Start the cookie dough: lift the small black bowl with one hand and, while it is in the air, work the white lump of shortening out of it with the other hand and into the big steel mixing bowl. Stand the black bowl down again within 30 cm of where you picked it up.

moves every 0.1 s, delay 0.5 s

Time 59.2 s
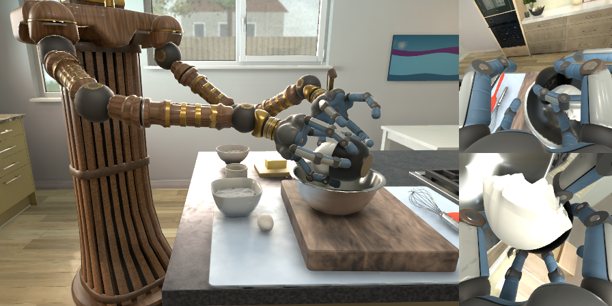C516 R573552434584524452510405470086t500417679i595503681m498522685r478496685e409523468 L587542456526536410425449458109t500565679i564500679m500436679r433500679e509554598

Lr503499499
hold
hold
R498495501501501500500 L498494505
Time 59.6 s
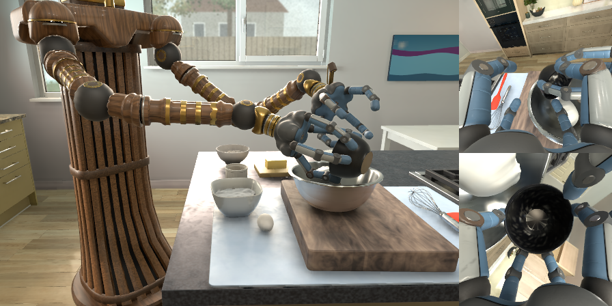C516 R573550434584525452510405470084t500420678i595504680m498523685r478497685e409522467 L589537461526536410425449458109t500565679i564500679m500436679r431501679e511553601

R498493501502502499500 L498489511
R498489501504504499500 L499483520
R496487501505505499500 L498478526501501501500
R495484501507506498500e509492503 L500478532503501502500
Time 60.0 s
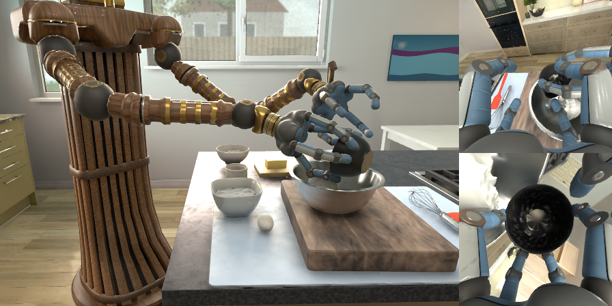C516 R573550434584525452510405469084t500421678i595505680m499524686r478497685e409522467 L589537462526536410425449458109t500565679i564500679m500436679r435500679e511553601

R494485500509508498500 L501481536506502504500
R493483499510510498500 L503489537509503507500
R490484499512511498500 L504496535512504508500
R487486498513511498500 L504501531513504509500e520473508
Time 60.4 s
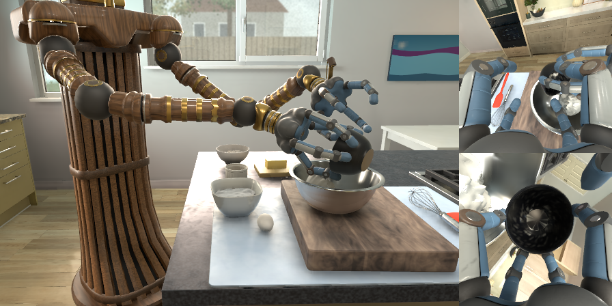C516 R573548434583526450509406466084t500421678i595505680m499524686r478497685e410521468 L589533466526536410425449458109t500565679i564500679m500436679r435500679e512554604

R483489496513512498500 L503503526512504508500
R480493495513512498500 L502501519509503506500
R477496493513512498500e501498500 L500500512506502504500
R474499491513512498500e498499498 L499499506503501502500
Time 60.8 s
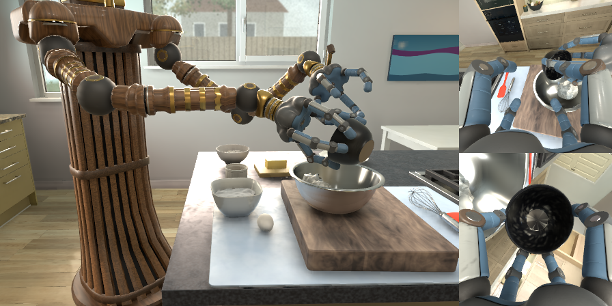C516 R571541434577531444503411454084t500421678i595505680m499524686r478497685e412518468 L590526482521544413427448456109t500565679i564500679m500436679r435500679e516551610

R473500490513512497500e498502498
R472503490513512498500 L498499500
R471503489513512498500
R471504489513513498500
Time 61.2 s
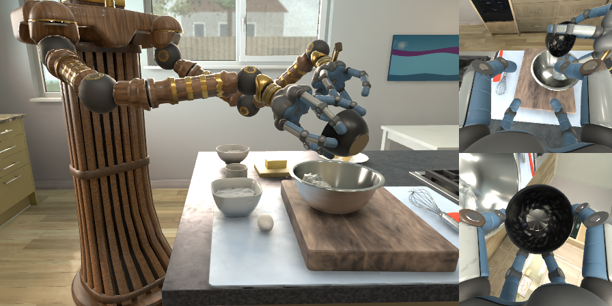C516 R565538432568541439492422438084t500421678i595505680m499524686r478497685e412517468 L591528493511559420431447451109t500565679i564500679m500436679r435500679e522543614

R471504489513513498500e496502498
R470505488513512498500
R470505488513512498500
R471508490513512498500
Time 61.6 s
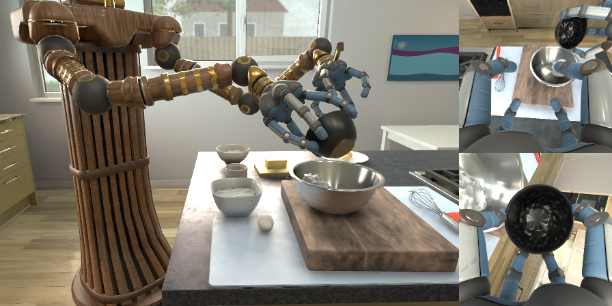C516 R553539428558552437477436426084t500421678i595505680m498524686r478497685e409518466 L591528495509561422431447450109t500565679i564500679m500436679r435500679e523541614

R472508489513513498500
R472511489513513498500e496505499
R473512490513512498500e495504498
R473514490513512498500e494506499
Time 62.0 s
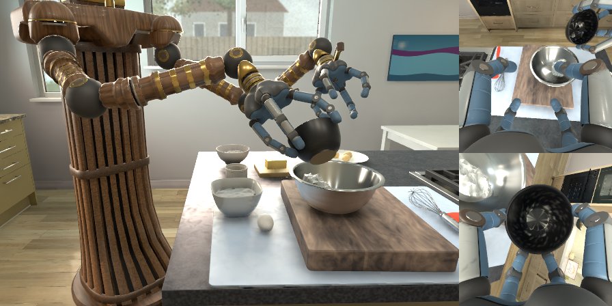C516 R541541422548563439462452421084t500421678i595505680m498524686r478498685e405520464 L592529495509561422431447450109t500565679i564500679m500436679r435500679e523541614

R472515489513512498500e494507499
R472516490513512498500
R474516491513512498500
R475519491513512498500
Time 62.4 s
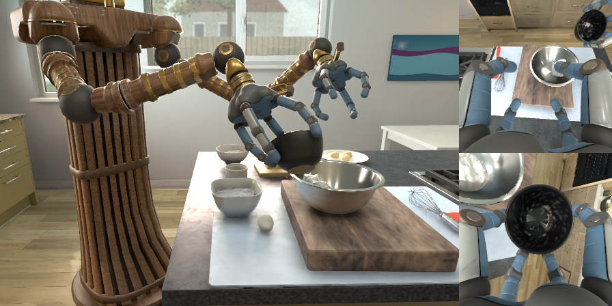C516 R529546418539574445446469422084t500421678i595505680m498524686r478498685e401524462 L591529495509561422431447450109t500565679i564500679m500436679r435500679e523541614

R476522492513511498500
R478525493512511498500
R481528494511511498500e496509502
R483530495511511498500
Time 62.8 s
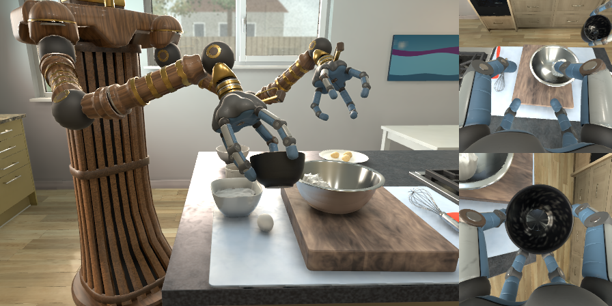C516 R517554413532583454432486428084t500421678i595505680m498525686r478498685e396528461 L591529495509561422431447450109t500565679i564500679m500436679r435500679e523541614

R485532496510510498500
R488531497509508499500
R491528498507507499500
R493522499506506499500
